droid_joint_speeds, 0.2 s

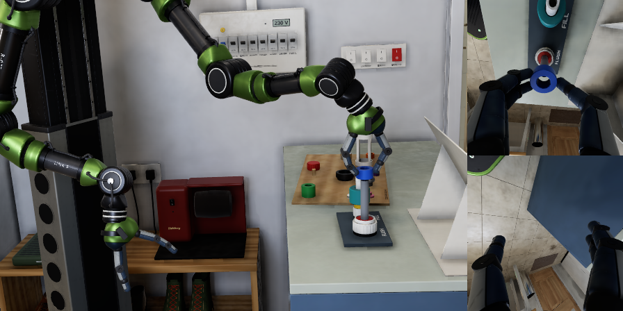R joints -25 -31 103 -17 -74 -21, 295 -146 834, 47 28 -83, 42 76 50, 126, tips 0 -75 146, 12 74 147, -12 74 147. L joints -8 38 61 -26 -69 -137, 742 173 1063, 0 0 -100, 84 54 0, 34, tips 0 25 145, 12 -27 147, -12 -26 146. Torso joints 796. Base. Camera 1333 -1200 1500, -56 79 -26, 82 57 -5

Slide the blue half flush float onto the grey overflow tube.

[0.00, 0.00, 0.00, 0.00, 0.00, 0.00, 0.00, 0.000, 0.000, 0.000, 0.000, 0.000, 0.000, 0.000, 0.000, 0.000, 0.01, 0.01, -0.20, -0.03, 0.18, 0.09, 0.85, 0.000, 0.000, 0.000, 0.000, 0.000, 0.000, 0.000, 0.000, 0.000, 0.000, 0.000, 0.000, 0.00]
